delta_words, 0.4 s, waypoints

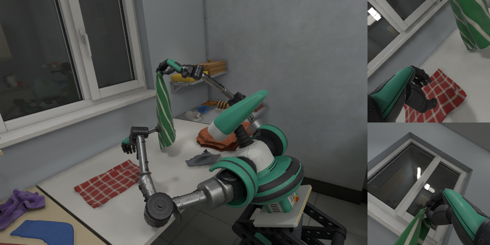R -149 161 1271, -83 44 36, -40 -90 17, 0, tips 15 49 121, 23 59 126, 4 50 124, -13 49 121, -28 51 109. L -290 513 998, -14 97 19, 54 24 -81, 43, tips 15 -18 124, 21 -76 125, 4 -76 125, -13 -77 121, -28 -79 109. Base. Camera 1442, -3 35 94, 100 9 0

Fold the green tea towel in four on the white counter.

R right 1 up 1 away 1t504518491i497482493m500496498r500501500l500501500 L up 1 near 1 tipaway 0 close 1t500500500i500500500m500501500r500501500l500500500 B500500500
